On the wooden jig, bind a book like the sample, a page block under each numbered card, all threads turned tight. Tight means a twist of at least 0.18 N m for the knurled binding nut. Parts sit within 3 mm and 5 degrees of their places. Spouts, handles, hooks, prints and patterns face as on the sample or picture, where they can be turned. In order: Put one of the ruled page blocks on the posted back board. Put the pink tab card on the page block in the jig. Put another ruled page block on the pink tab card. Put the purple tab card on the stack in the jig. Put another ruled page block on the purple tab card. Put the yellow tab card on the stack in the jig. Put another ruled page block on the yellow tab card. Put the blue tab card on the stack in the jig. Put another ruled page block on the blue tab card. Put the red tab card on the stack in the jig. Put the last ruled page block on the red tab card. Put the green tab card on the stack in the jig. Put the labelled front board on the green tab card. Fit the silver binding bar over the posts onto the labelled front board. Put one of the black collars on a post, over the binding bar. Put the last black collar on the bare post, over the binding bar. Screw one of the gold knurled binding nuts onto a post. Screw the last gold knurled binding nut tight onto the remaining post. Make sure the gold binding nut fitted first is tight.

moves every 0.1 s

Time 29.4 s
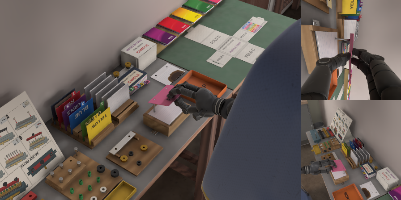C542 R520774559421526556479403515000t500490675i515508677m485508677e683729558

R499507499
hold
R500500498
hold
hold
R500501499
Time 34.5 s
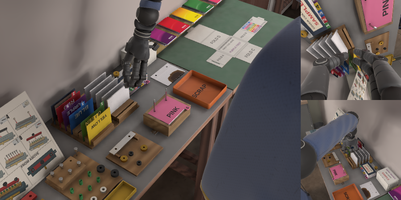C542 R476765570477595479552493415012t500482677i515516678m485516678e605662599

R470499507518472487500
R475504504517474488500e418465481
R481508503515477490500
R490514502511483492500e449479482
R496518499507491495500
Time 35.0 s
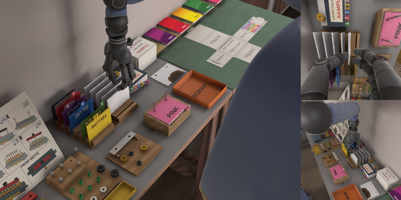C542 R467770573499600497580499441012t500482677i515516678m485516678e570646591

R498514500504496498500
R501511498
R500504499
hold
hold
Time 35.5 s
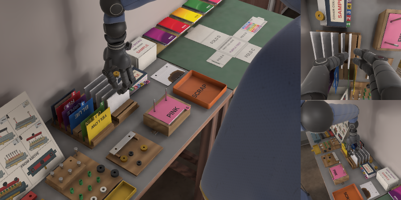C542 R467774573500600500582500442012t500482677i515516678m485516678e566647589

hold
hold
hold
R498502500
R496505501
R496511500
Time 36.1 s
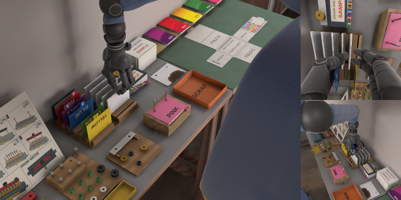C542 R466775573500600500582500442012t500482677i515516678m485516678e565648589

R497516499
R500520498
R502518498t500505500i500496500m500496500
R503513497m500495500
R503508497t500505500i500496500
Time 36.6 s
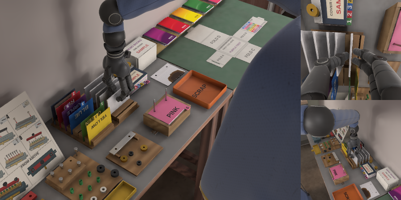C542 R466784573500600500582500442006t500486677i515514678m485514678e564654588

R501503497t500505500i500495500m500495500
Rt500501500m500499500
Rt500505498i500497499m500496499
Rt500516492i500489495m500488495
Rt500526486i500482491m500480491
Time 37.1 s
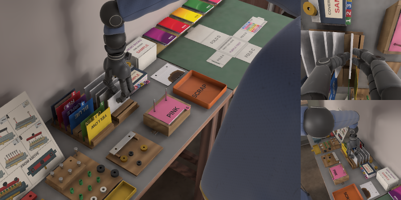C542 R466786573500600500582500442000t500489676i515511678m485511678e564655588

R500499499t500528484i500479489m500478489
R500498499i500478489m500477488
R500493499m500477489
R500485499
R500472499
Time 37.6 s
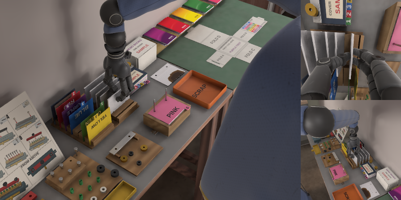C542 R466783573500600500582500442000t500490676i515511677m485511678e564653588

R500460499
R499450498500501501500
R500447498498502501500e508464503
R504455498495507503500e517470506
R508465498492513505500
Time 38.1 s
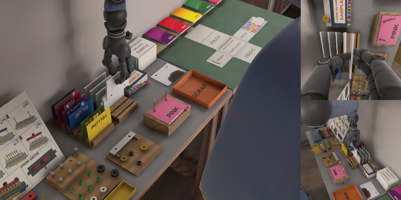C542 R467760572497600497579501439000t500490676i515511677m485511678e570638591

R516480497487520508500
R522492496484525511500
R526498495482528513500
R527500493482528513500
R527501492482528513500
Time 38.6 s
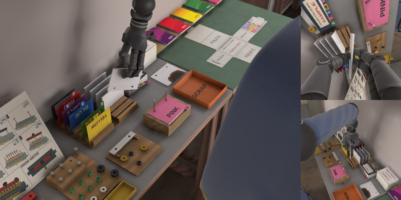C542 R477755570473594478547492412000t500490676i515511677m485511678e605650600

R526501492482528513500e587540501
R527501492481529513500e588539495
R528501491481529514500
R530502491481530515500
R531502490480532516500
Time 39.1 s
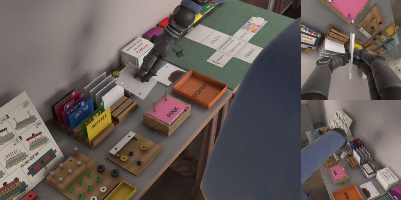C542 R490755567440575473503468405000t500490676i515511677m485511678e648669597

R531502490479532516500
R530502490480532515500e575527468
R529502490481531515500e565521468
R527502489481530515500
R527503489482529515500
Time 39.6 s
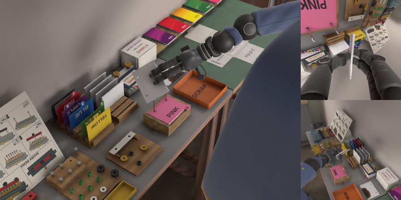C542 R505755563414550492468434432000t500490676i515511677m485511678e683683583

R526504489482529514500
R524507490483529514500
R523509490483529514500
R519511491483529513500e508538478
R515513492483529513500e497547479
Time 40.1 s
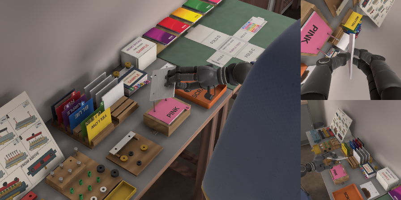C542 R517758560409532524462411476000t500490676i515511677m485511678e695697571

R511516492484529513500e488558477
R507519493485527512500e481563474
R504520495487524510500e478560474
R501519497491517507500e481546479
R500516497495511504500e487531485
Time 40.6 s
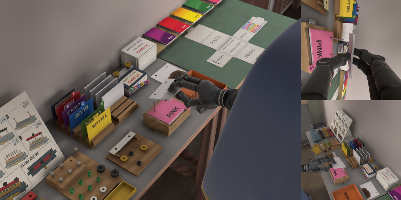C542 R520767559419527552477404513000t500490676i515511677m485511678e687724560

R500509497498506502500
R500505498
R500502498
R500501498
hold
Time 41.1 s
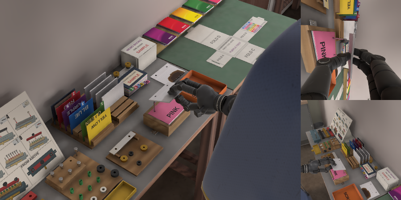C542 R521770559421526556479403516000t500490676i515511677m485511678e685728557

hold
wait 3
R499500499
R498502500501500501500
R498504500
R498506499
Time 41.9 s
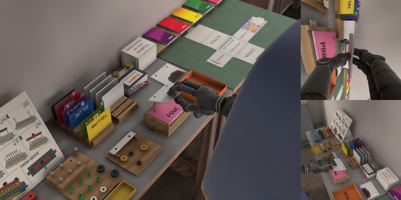C542 R520771559421525556480403515000t500490676i515511677m485511678e685729557

R499507499
R499507499
R500507499
R500506498t500526486m500477488
R500504498
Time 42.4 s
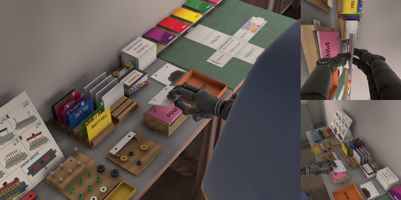C542 R520775559421525556480403515000t500490676i515511677m485511678e684731556

hold
hold
hold
R499500499
R499503499
R499508499499500499500
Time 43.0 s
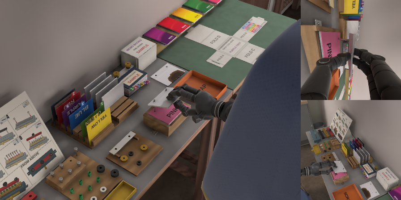C542 R520777559421525556480403515000t500490676i515511677m485510678e684731555

R500512499498500497500
R499514499498500497500e498497503
R499513499499500497500t500520490i500483492m500482492e497498503
R499509499499500498500t500507497i500494498m500494498
R499505499t500499500i500501500m500501500
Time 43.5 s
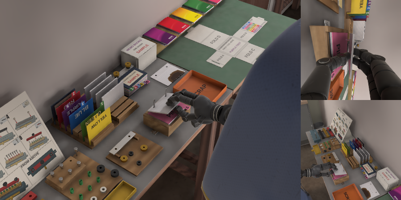C542 R519784559422530555476405518000t500489676i515511678m485511678e683732556

R499502499t500498500i500502500m500502500
Rt500497500i500503500m500503500
Rt500497500i500504500m500504500
hold
Ri500501500m500502500
